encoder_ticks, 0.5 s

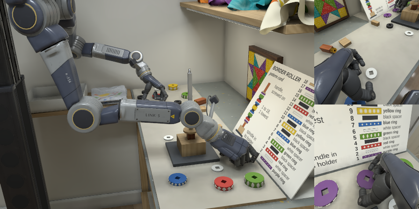R joints 16 24 -10 59 3 -38 44, 637 -264 12, 30 36 -88, 77 -64 0, 32, tips 16 14 111, 15 79 111, 6 44 71, -10 40 63, -21 39 57. L joints 84 47 -106 85 90 -48 -25, 423 208 46, -20 -43 -88, -90 43 0, 27, tips 16 -18 106, 16 -76 108, 7 -44 74, -10 -40 66, -22 -39 59. Torso joints 647. Base. Camera 290 -1111 544, 10 93 -35, 99 -13 -5
2228,2321,1929,2722,2077,1618,2546,32,16,14,111,15,79,111,6,44,71,-10,40,63,-21,39,57,3008,2586,842,3011,3068,1507,1765,27,16,-18,106,16,-76,108,7,-44,74,-10,-40,66,-22,-39,59,647,0,0,2048

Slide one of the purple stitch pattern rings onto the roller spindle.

2266,2302,1924,2807,2142,1562,2455,15,16,20,110,16,73,109,6,44,65,-10,40,58,-21,40,52,3009,2586,841,3013,3068,1507,1765,27,16,-18,107,16,-75,107,7,-44,74,-10,-40,66,-21,-39,59,647,0,0,2048
